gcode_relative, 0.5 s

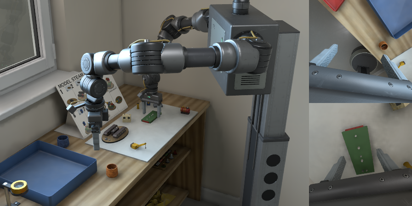R 353 -458 36, -1 0 -100, 83 -55 -1, 78. L 612 215 276, 0 0 -100, 0 -100 0, 110. Base. Camera 529 1555 1034, -9 -90 -42, -100 9 0

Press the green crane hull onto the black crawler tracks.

T1 G91 G1 X0.1 Y0.2 Z-10.1 A0.0 B-0.4 C0.0 S78.5
